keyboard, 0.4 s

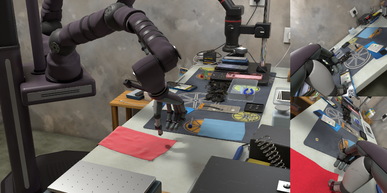R 50 518 1117, 0 100 0, 59 0 80, 34, tips 15 17 140, 21 66 141, 4 66 140, -12 67 136, -27 70 121. L 16 390 1675, 23 95 -19, -80 30 52, 32, tips 15 -19 139, 21 -65 140, 4 -66 140, -12 -68 136, -27 -71 121. Camera 564, -1 34 94, 100 3 0

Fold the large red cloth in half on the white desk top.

R> d1 f1 x1 L> a29 f28 s66 k4 e14 l5 z4
